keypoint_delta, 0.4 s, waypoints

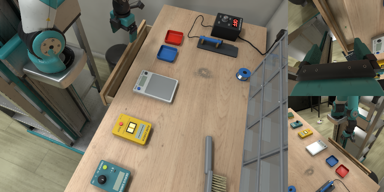R -85 567 665, 1 100 0, 79 0 -61, 94. Camera 673, 1 86 51, 100 -1 0

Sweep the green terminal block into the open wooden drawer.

done
